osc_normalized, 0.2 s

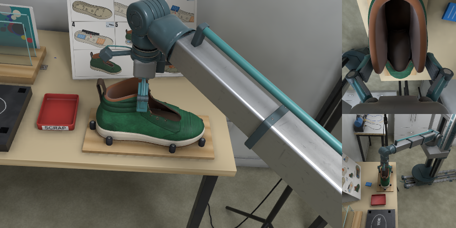R 743 475 944, 0 0 -100, 99 -17 0, 96. Camera 117 595 1509, 68 -22 -69, -20 -97 12

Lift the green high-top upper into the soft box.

[0.000, 0.003, 0.000, 0.000, 0.000, 0.000, -0.17]
